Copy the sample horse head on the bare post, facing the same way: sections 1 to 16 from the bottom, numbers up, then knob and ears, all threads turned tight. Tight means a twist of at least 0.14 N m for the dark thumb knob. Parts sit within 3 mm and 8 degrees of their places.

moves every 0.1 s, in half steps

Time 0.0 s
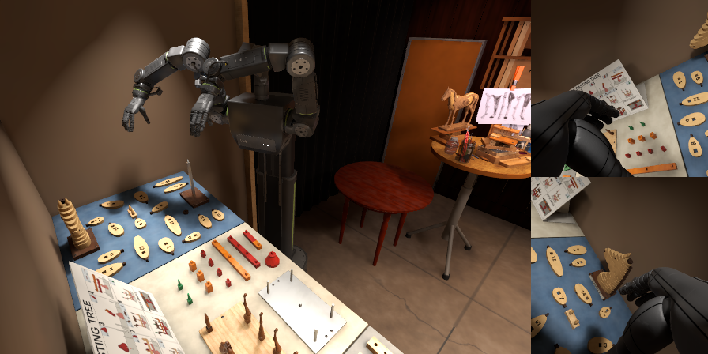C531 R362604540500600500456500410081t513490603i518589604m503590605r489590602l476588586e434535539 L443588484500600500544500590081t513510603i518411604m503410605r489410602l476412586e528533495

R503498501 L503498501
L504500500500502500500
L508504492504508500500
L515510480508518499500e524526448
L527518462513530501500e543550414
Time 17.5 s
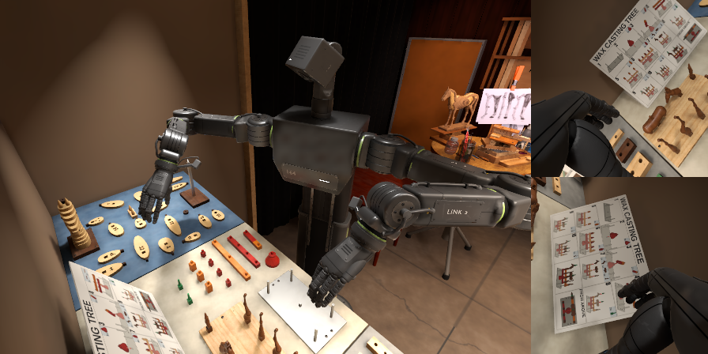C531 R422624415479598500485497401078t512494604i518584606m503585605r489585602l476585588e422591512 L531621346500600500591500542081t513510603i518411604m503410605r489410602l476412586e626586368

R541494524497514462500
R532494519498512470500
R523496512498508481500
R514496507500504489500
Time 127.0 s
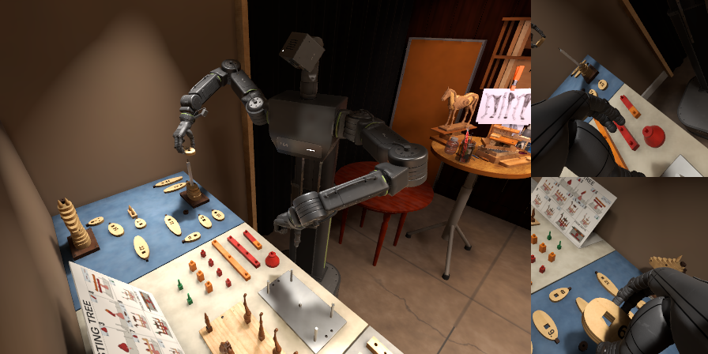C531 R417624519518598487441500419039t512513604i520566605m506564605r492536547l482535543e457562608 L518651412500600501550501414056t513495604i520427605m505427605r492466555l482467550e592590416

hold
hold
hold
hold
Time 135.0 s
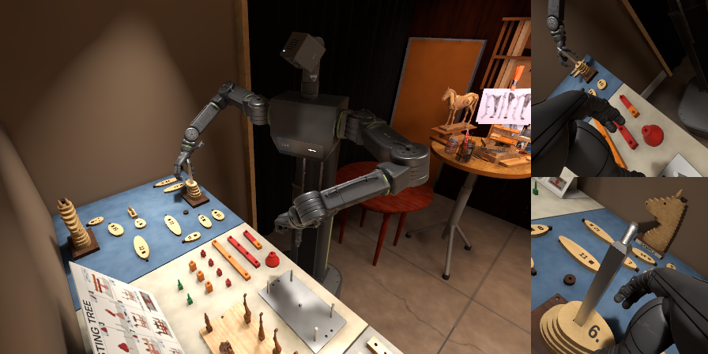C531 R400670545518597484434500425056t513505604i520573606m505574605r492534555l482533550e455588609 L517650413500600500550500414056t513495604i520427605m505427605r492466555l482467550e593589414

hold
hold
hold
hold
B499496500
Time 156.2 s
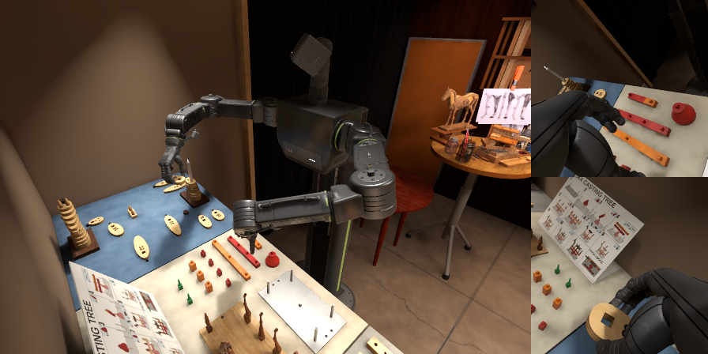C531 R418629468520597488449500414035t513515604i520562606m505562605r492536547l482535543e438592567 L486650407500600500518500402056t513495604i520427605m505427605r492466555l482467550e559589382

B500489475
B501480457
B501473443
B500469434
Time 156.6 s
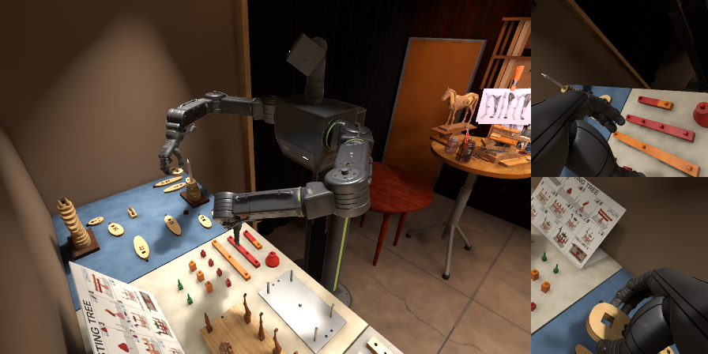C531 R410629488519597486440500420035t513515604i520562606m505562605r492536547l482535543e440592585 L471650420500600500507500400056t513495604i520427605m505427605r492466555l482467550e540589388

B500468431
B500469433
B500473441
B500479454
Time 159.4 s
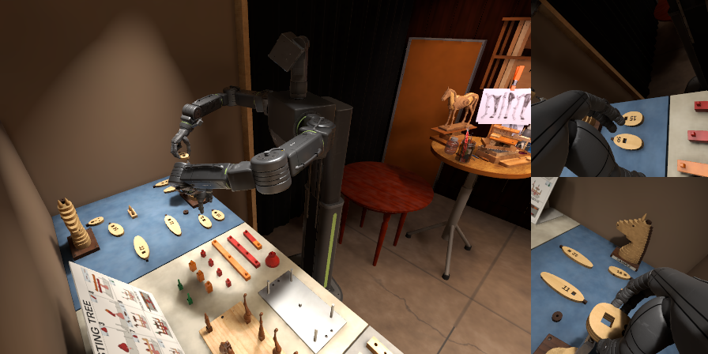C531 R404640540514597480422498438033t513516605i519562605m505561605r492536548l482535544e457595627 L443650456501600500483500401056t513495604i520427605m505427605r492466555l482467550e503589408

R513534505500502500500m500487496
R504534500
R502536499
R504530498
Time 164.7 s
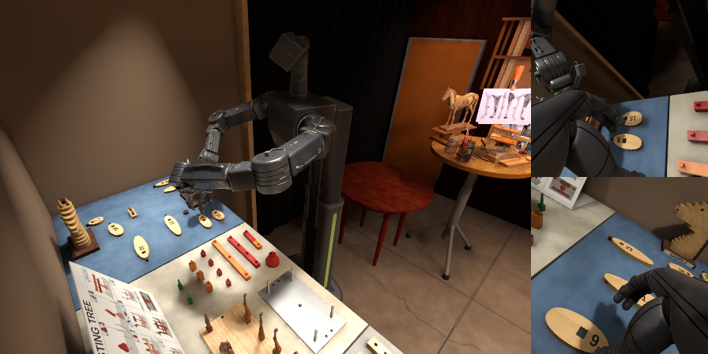C531 R426683497515597481420501441053t513507605i520572605m505572605r492534555l482532550e441620594 L443650456500600500483500401056t513495604i520427605m505427605r492466555l482467550e503589408

R519598472
R510558489
hold
hold
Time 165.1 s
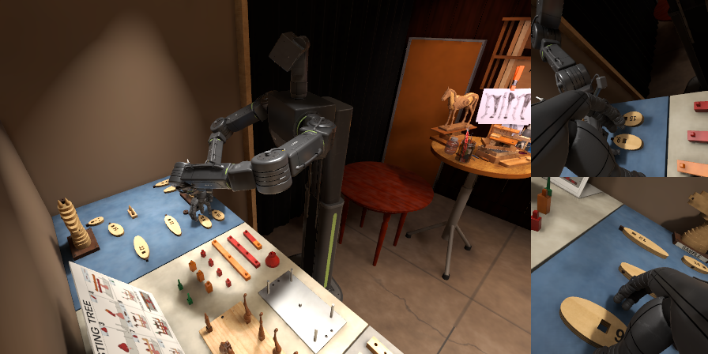C531 R427693494514597481419500441053t513507605i520572605m505572605r492534555l482532550e444628589 L443650456500600500483500401056t513495604i520427605m505427605r492466555l482467550e503589408

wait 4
R502500504
hold
hold
hold
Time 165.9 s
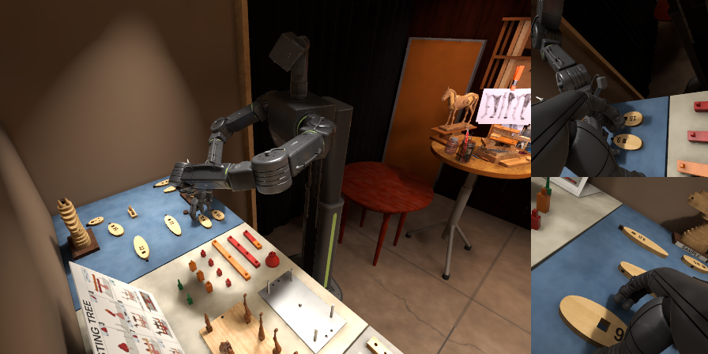C531 R427694495514597480419500441053t513507605i520572605m505572605r492534555l482532550e444628589 L443650456500600500483500401056t513495604i520427605m505427605r492466555l482467550e503589408

R501518502497500503500t500502500i500497500m500497500
R501532502496500506500t500508500i500492500m500492500
R501532502t500511500i500488500m500488500e509518496
Rt500511500i500488500m500488500e505508496
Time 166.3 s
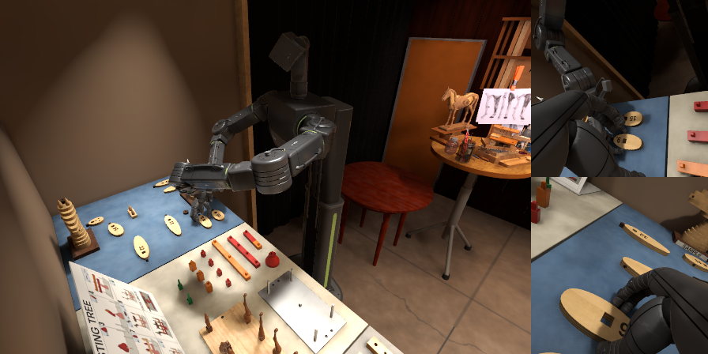C531 R427697495512597479419497441037t513514605i520563605m505563605r492534555l482532550e445630589 L443650456500600500483500401056t513495604i520427605m505427605r492466555l482467550e503589408

R503506501t500510500i500488500m500488500
Rt500504499i500499499m500501500
Rt501513497i499496498m500499499r500500498l500501499
Rt501522494i498492497m500496497l500500498
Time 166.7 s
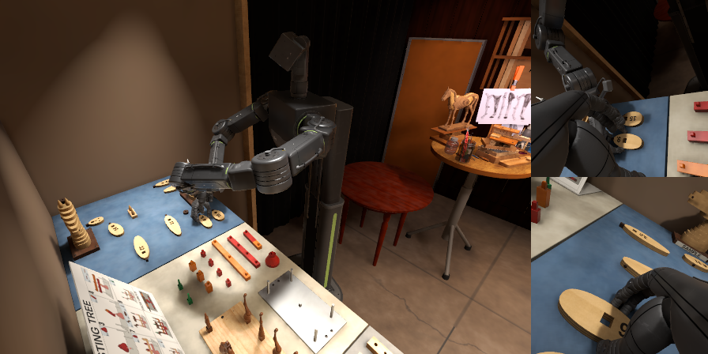C531 R427698495512597479419497441033t513515604i520562605m505561605r492534554l482533549e445630589 L443650456500600500483500401056t513495604i520427605m505427605r492466555l482467550e503589408

Rt502523494i498489498m500493498r500500497
Rt502523494i499486497m500491497l501500498
R501486502499500498500t501518496i499488498m500492498r500500498l501500498
R502454499502500495500t501516497i499490498m500493499r500500498
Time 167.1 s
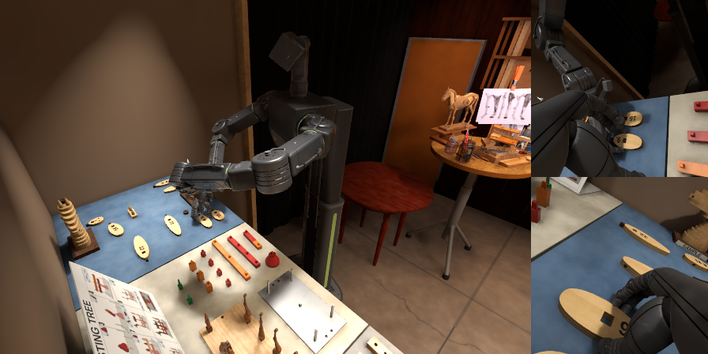C531 R427697495512597479419497441032t513516604i520562605m506560604r492534552l483533547e445630589 L443650456500600500483500401056t513495604i520427605m505427605r492466555l482467550e503589408

R497412503t501512498i499492499m499496500r500500498l500500498e474448511
R493370514503500497500t501509499i499493499m499497500r500500498l500500498e469424524
R483348531r500500498e473408542
R472342551502498499500t501511498m500496499r500500498l500501498
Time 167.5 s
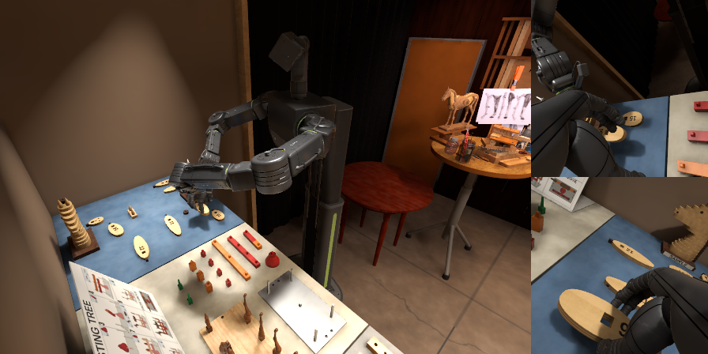C531 R425677497514597480419499441033t512515605i520562605m505560605r492534549l482533545e441620593 L443650456500600500483500401056t513495604i520427605m505427605r492466555l482467550e503589408

R459346572t501512498r500501498
R450354587501496497500
R442362597t501511498l500501499
R438370603499494498500r499501499
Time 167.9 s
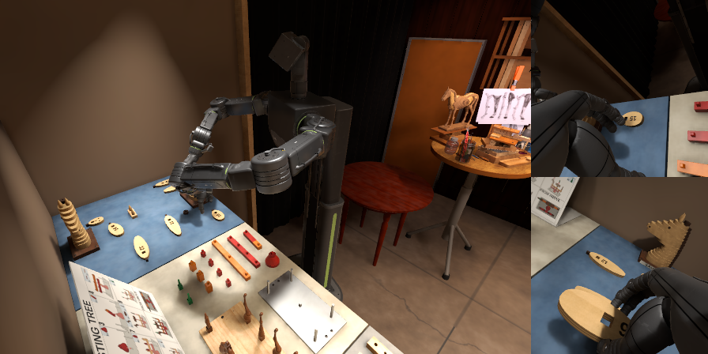C531 R417654511514597481420500440033t512515605i520562605m505560605r492534548l482534543e442605606 L443650456500600500483500401056t513495604i520427605m505427605r492466555l482467550e503589408

R431384613500494500500
R426402621500494500500
R428428620
R435458607500496500500
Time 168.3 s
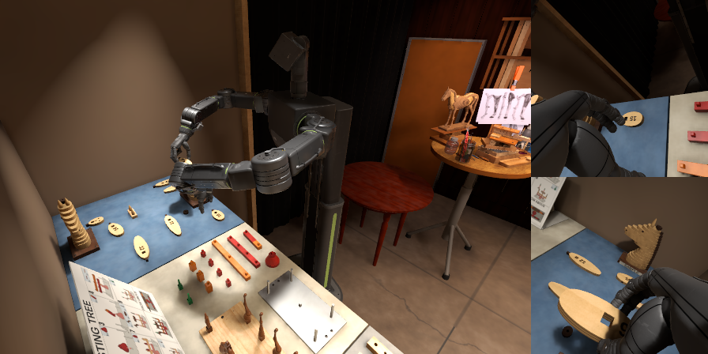C531 R405640530515597481422500438033t512515605i520562605m505560605r491535547l482535543e449596619 L443650456500600500483500401056t513495604i520427605m505427605r492466555l482467550e503589408

R453480579e527486532
R474492546
R489496520
hold
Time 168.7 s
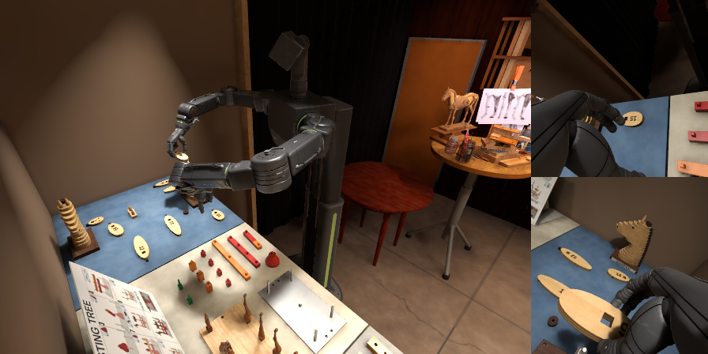C531 R400638538515597481423500437033t512515605i520562605m505560605r491535547l482535543e453594623 L443650456500600500483500401056t513495604i520427605m505427605r492466555l482467550e503589408

Rt502507499i499495499m500498499r500501500
hold
Rr500501501l500500501
Rr500500501
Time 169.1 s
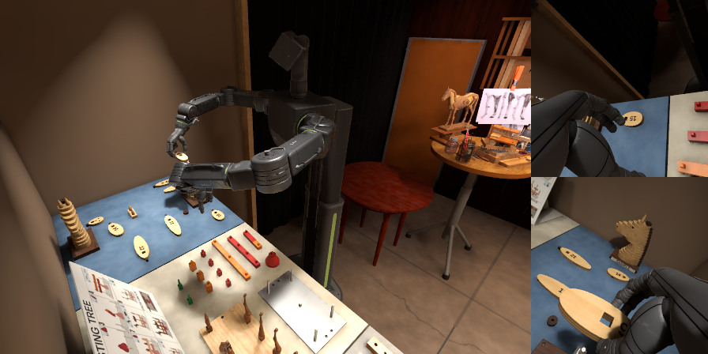C531 R400638538515597481422500437033t513515605i520562605m505560605r491536548l482535544e453594623 L443650456500600500483500401056t513495604i520427605m505427605r492466555l482467550e503589408

R504498498
R506498498
hold
hold
hold
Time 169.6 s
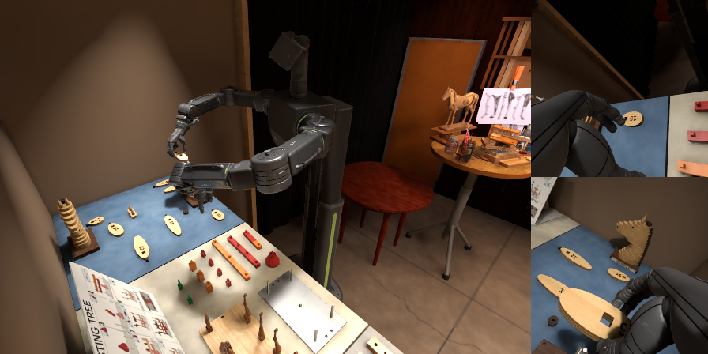C531 R400638537515597481422500437033t513515605i520562605m505560605r491536548l482535544e453594623 L443650456500600500483500401056t513495604i520427605m505427605r492466555l482467550e503589408

R525506513497500503500t500510498i500494499
R545516524495500504500t500516497i499491498m500495498
R546524526495500504500t501520496i499489498m500493498
R531528517m500492498r500500499l500500499
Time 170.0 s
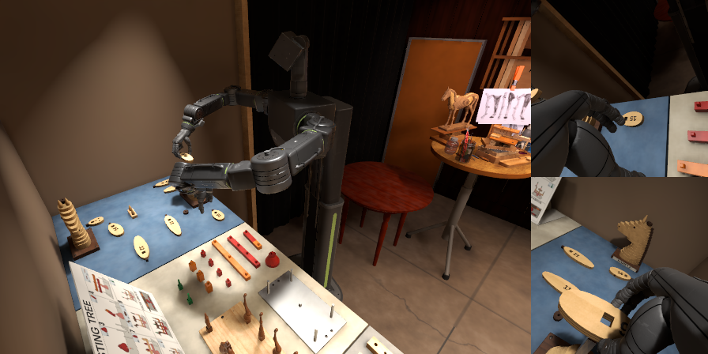C531 R405641540513597479422497437032t512516604i520562605m505560605r491536548l482535544e457595628 L443650456500600500483500401056t513495604i520427605m505427605r492466555l482467550e503589408

R514532507i499488498
R504534500r500501499
R501536497t502519495i499488497
R502532499
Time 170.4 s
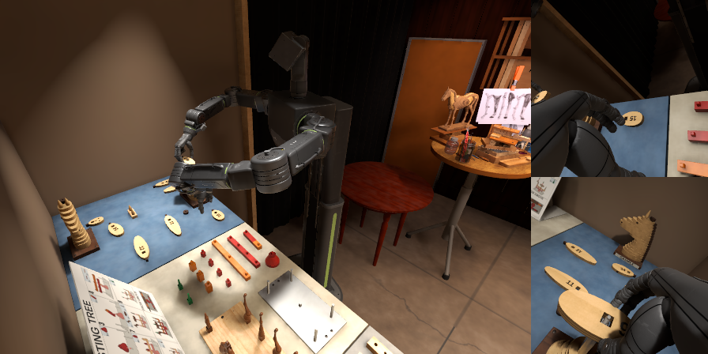C531 R406647541513597479423497437032t512516605i520561606m505560605r492536547l481535543e458596628 L443650456501600500483500401056t513495604i520427605m505427605r492466555l482467550e503589408

hold
R504510500
hold
hold
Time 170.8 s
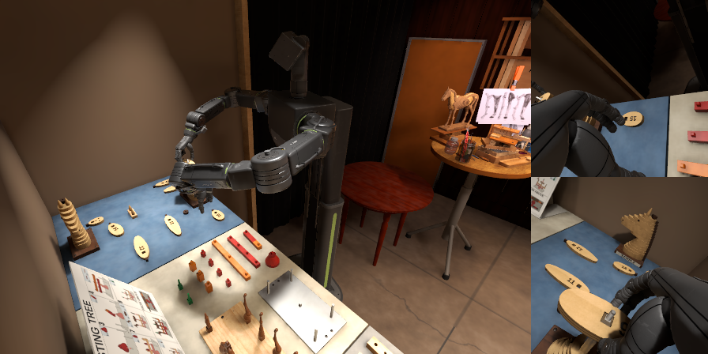C531 R406649541513597479422497437032t512516604i520561605m505560605r492536547l481535543e458597628 L443650456500600500483500401056t513495604i520427605m505427605r492466555l482467550e503589408

hold
hold
R502524499
R502550499
R502578499
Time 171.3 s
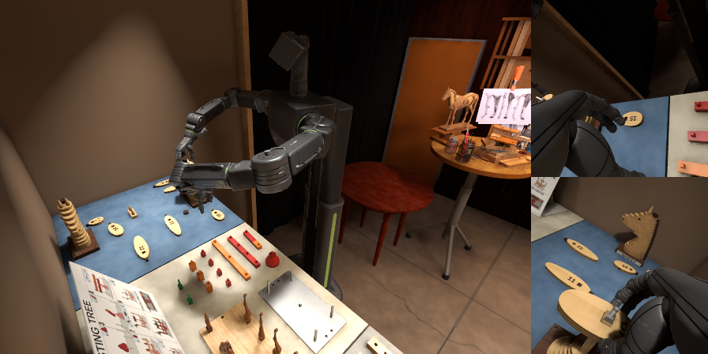C531 R406652541513597479423497437032t512516604i520561605m505560605r492536547l481535543e458598628 L443650456500600500483500401056t513495604i520427605m505427605r492466555l482467550e503589408

R502590499
R503588501t503521495i498487497m500491497l500501500
R504576500t503517497i499490498m500493498e487520484
R503548501t501506499i500497499m500498499l501500500
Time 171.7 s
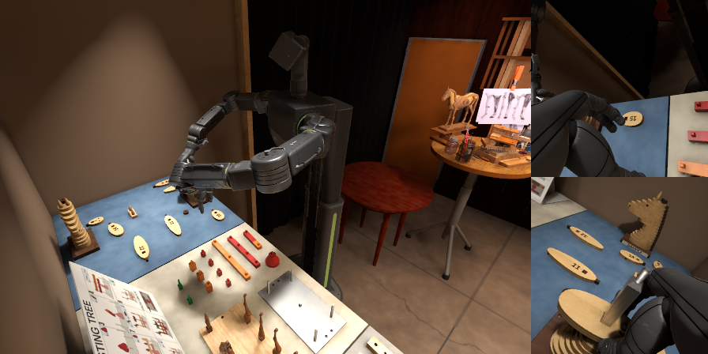C531 R406666541514597479423497437032t513516604i520561605m506560605r491536547l481535543e456602626 L443650456500600500483500401056t513495604i520427605m505427605r492466555l482467550e503589408

Rt499500500i500501500m500501500l500499500
Rt499499500i500502500m500502500
Rt500498500i500502500m500502500
Rt500498500i500502500m500502500
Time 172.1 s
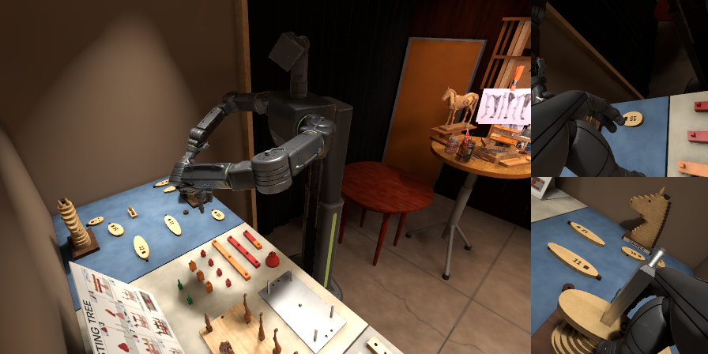C531 R406669541513597479423497437037t512514605i521564605m506562605r492536547l481534543e456603625 L443650456500600500483500401056t513495604i520427605m505427605r492466555l482467550e503589408

Rt500495500i500505500m500506500r500499501l501500501
Rt500495500i499506500m500507500l501498502
Rr500499503l501499504
Rr500499506
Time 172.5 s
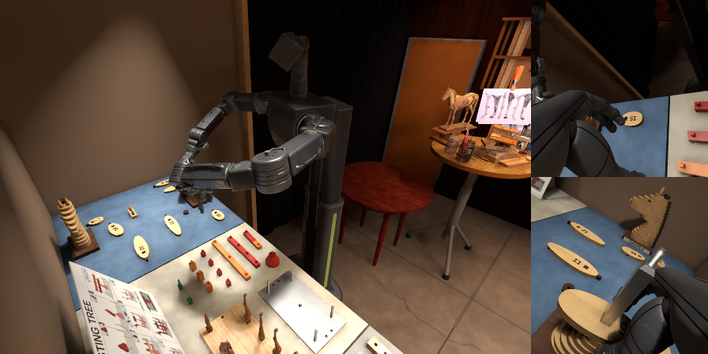C531 R406669541513597479423497437048t512509605i520570605m506569605r492535550l482533546e456603625 L443650456500600500483500401056t513495604i520427605m505427605r492466555l482467550e503589408

Rr500499505l500500502
Rr500500503l500500501
Rr500500502l500500501
hold
Rl500500501
Rr500499501l500500501
Rl501500501
Rl501500501
Rl500500501
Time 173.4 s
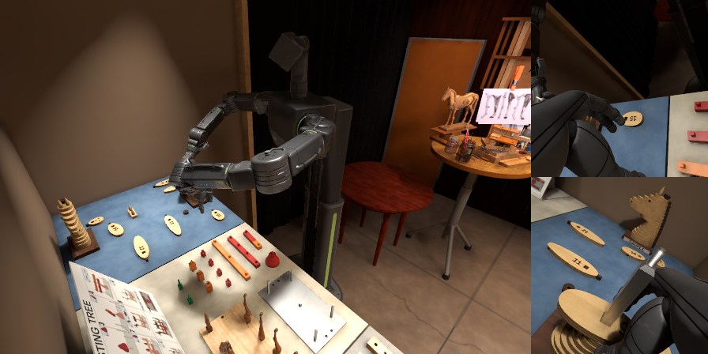C531 R406669541513597479423497437049t512508605i520570605m506570605r492534555l482533549e456603625 L443650456500600500483500401056t513495604i520427605m505427605r492466555l482467550e503589408

R498488505t500497500i500503500m500504500l500500501
R487466516501500497500l500500501
R472452532501508497500
R453452548502524495500
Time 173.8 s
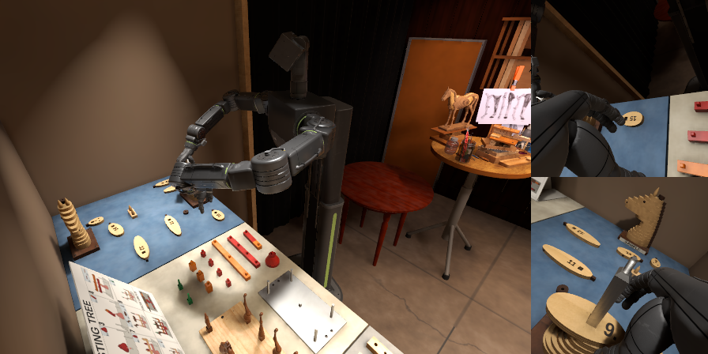C531 R403664544514597479421498438054t512506605i520573605m506573605r492534555l482533550e456601626 L443650456500600500483500401056t513495604i520427605m505427605r492466555l482467550e503589408

R436466558500550496500
R419480565498576496500
R409492567497598497500
R404496570497610499500
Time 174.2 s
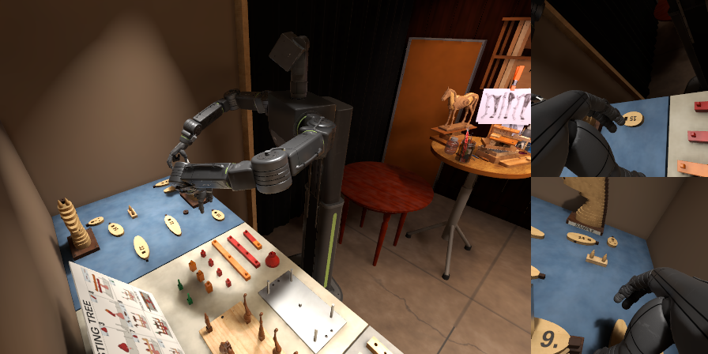C531 R389661554507596474403501475055t512506605i520573605m506573605r492534555l482533550e457600627 L443650456500600500483500401056t513495604i520427605m505427605r492466555l482467550e503589408

R399500570496616502500
R399500568497618503500e463516459
R400522567497616503500e450526441
R401556564498614505500e442538421
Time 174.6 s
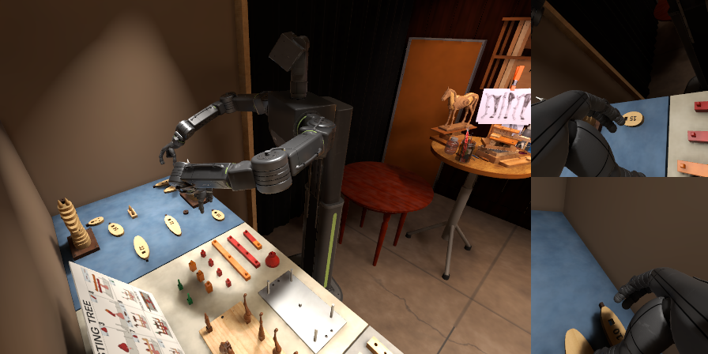C531 R372663565490596472408502539055t512506605i520573605m506573605r492534555l482533550e452603622 L443650456500600500483500401056t513495604i520427605m505427605r492466555l482467550e503589408

R412598558500604504500
R426634550500590504500
R446644536500568504500
R469634524502544504500
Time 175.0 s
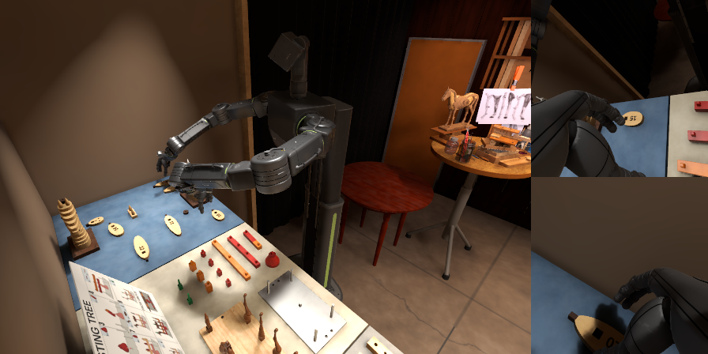C531 R359683573478595479436502577055t512506605i520573605m506573605r492534555l482533550e444613606 L443650456500600500483500401056t513495604i520427605m505427605r492466555l482467550e503589408

R488600512502524504500
R498558505
hold
hold
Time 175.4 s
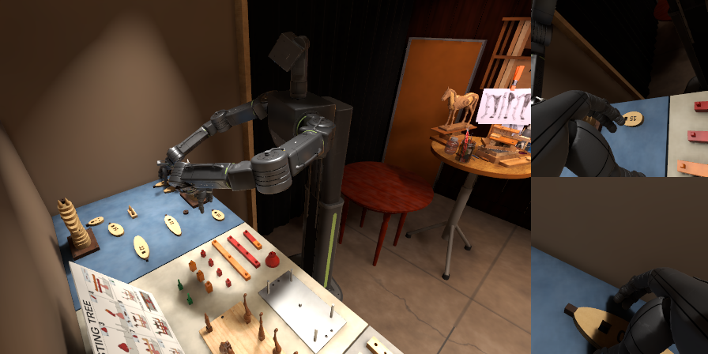C531 R358693574475595481441501581055t512506605i520573605m506573605r492534555l482533550e443620598 L443650456500600500483500401056t513495604i520427605m505427605r492466555l482467550e503589408

hold
hold
R504518498505500502500t500503500i500497500m500497500
R504532500509500505500t500508500i500492500m500492500
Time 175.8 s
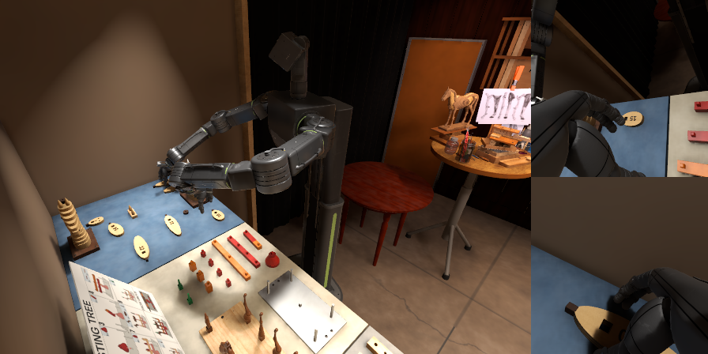C531 R358695574475595482441499581052t512507605i520571605m506572605r492534555l482533550e443620598 L443650456500600500483500401056t513495604i520427605m505427605r492466555l482467550e503589408

R504532500t500512500i500488500m500488500
Rt500511500i500488500m500488500
Rt500510500i500489500m500488500
Rt500500499i500499500m499500500
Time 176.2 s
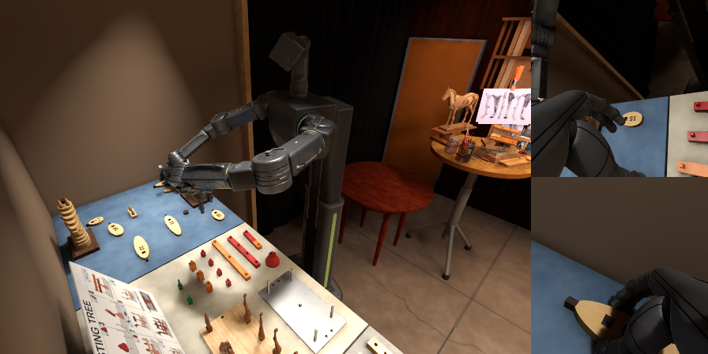C531 R358697575473595485442496581036t513513605i520561606m506562606r492534555l482533550e443623595 L443650456500600500483500401056t513495604i520427605m505427605r492466555l482467550e503589408

Rt500509498i499497499m499497499r500500499l500500499
R502506499500500500500t501518496i499493498m499494498r500500497l500500498
Rt502524494i499490497m499491497l501500498
Rt502522495m499490497l501501498
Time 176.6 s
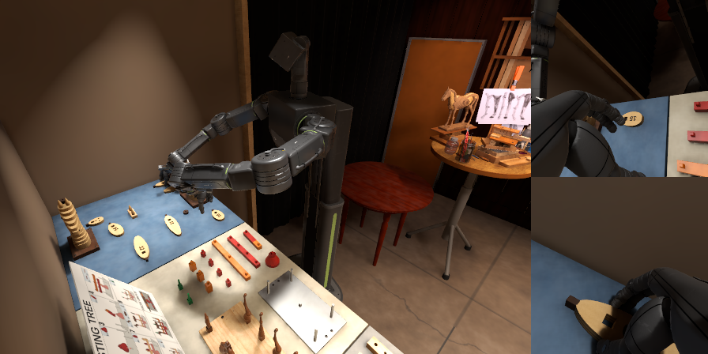C531 R358698574473595485442496581034t513515604i520561605m506563605r492534553l482533548e443623595 L443650456500600500483500401056t513495604i520427605m505427605r492466555l482467550e503589408

R504488500497500499500i499489497m499489497r500500498l501501498e495488504
R506458499495498498500t501519496i499489498m499490498r500500498
R514416496494488496500t501518496i499490498m499491498r500500498l500500498
R531378491496472495500t500516497i499492498m500492498r500500498l500500498
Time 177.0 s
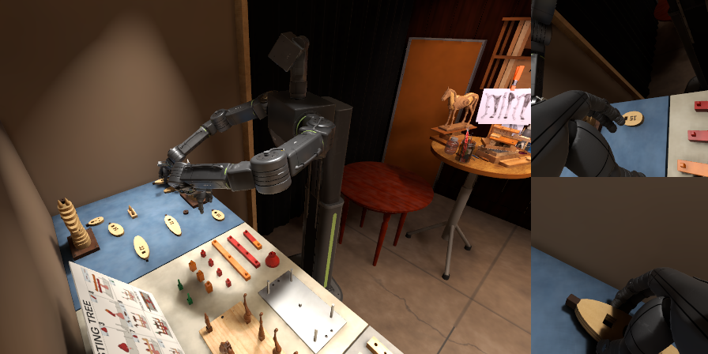C531 R359691574474595482439498579034t513515604i520561605m505562605r492534551l482534546e443619599 L443650456501600500483500401056t513495604i520427605m505427605r492466555l482467550e503589408

R550352485497456497500i499491498r500500498
R564338481497444499500r500500498l500500498e544414612
R573336477499434498500i499492499r500501498
R578338473499428498500l500501499
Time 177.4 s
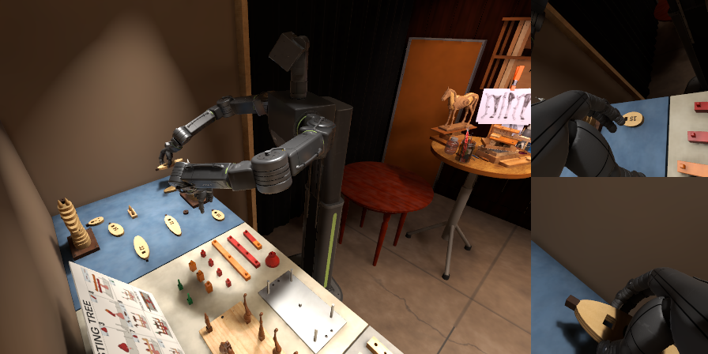C531 R368665571481595475418499557035t512514604i520561605m506562605r492534548l482534544e449606617 L443650456500600500483500401056t513495604i520427605m505427605r492466555l482467550e503589408

R585344470499422498500
R591348467499414498500
R600356465499406498500t502516497r500501499l500501499
R608370462499398498500
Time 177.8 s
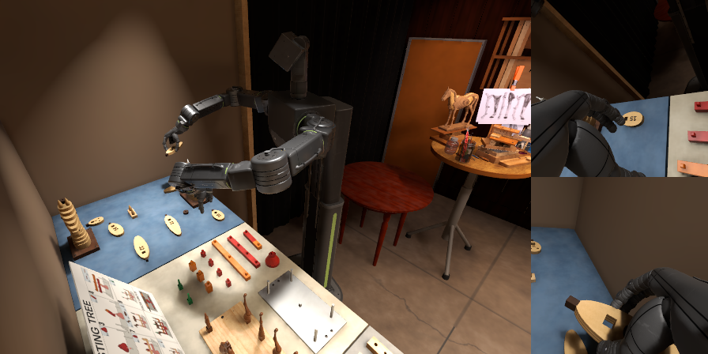C531 R383642566496595470401500514035t512514604i520561605m506562605r492535547l482535543e460596630 L443650456501600500483500401056t513495604i520427605m505427605r492466555l482467550e503589408

R615394459499392498500
R616422456499390498500
R617450454498388501500
R617474454497388499500
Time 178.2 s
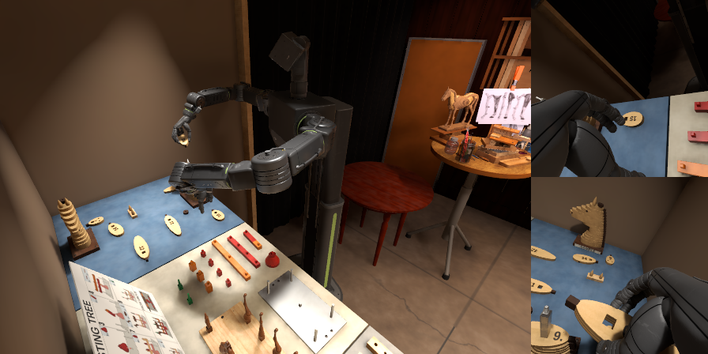C531 R402630559513596474411500455035t513514604i520561605m506562605r492535547l482536542e468592636 L443650456500600500483500401056t513495604i520427605m505427605r492466555l482467550e503589408

R618486451497388499500
R618492451497388499500
R620494450497386499500
R621496452499386498500e464504478
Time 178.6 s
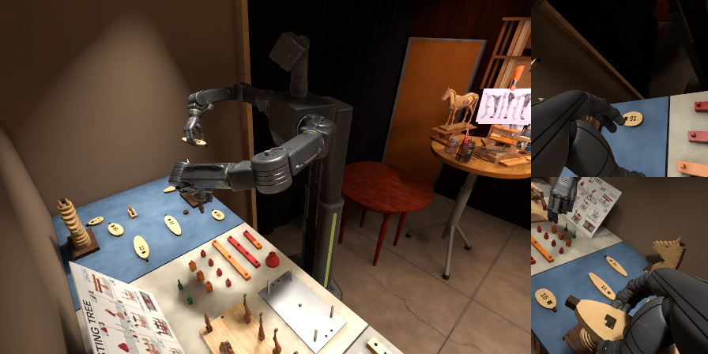C531 R421629552526595486453500412035t513514604i520561605m506562605r492535547l482536542e468592636 L443650456500600500483500401056t513495604i520427605m505427605r492466555l482467550e503589408

R621498452499386498500e452504470
R621498452499388498500
R623498451499388498500
R623496451499388498500
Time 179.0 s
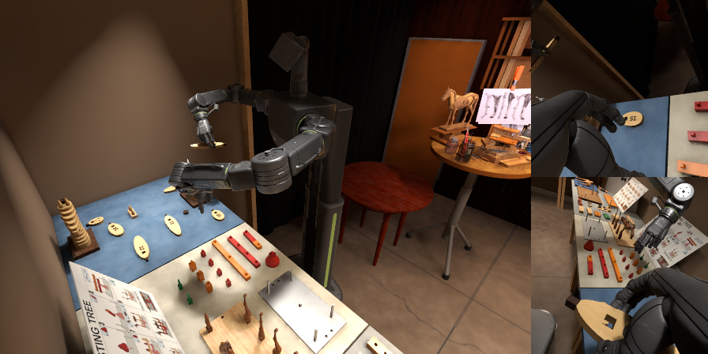C531 R441629545530595505513501401035t513514604i520561605m506562605r492535547l482536542e461593631 L443650456500600500483500401056t513495604i520427605m505427605r492466555l482467550e503589408

R625496452499388498500e423500427
R625498452499388498500e418482416
R625498452499388498500
R626498454499388498500
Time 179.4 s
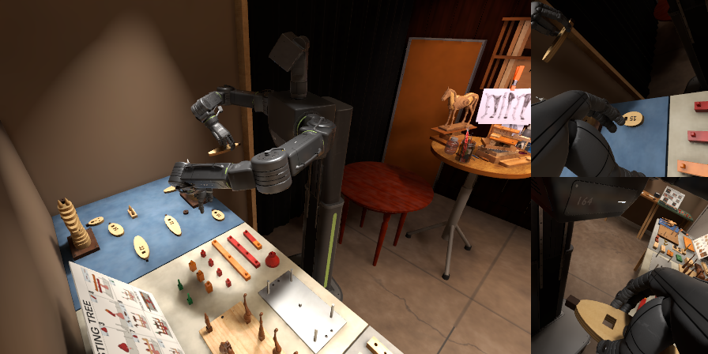C531 R460629538522595521568500427035t513514604i520561605m506562605r492535547l482536542e448592618 L443650456500600500483500401056t513495604i520427605m505427605r492466555l482467550e503589408

R626498454501388497500e419416358
R627498456502390499500e431388334
R614498462502400499500e451372332
R598498469500416500500t500516497r499501500e474398344
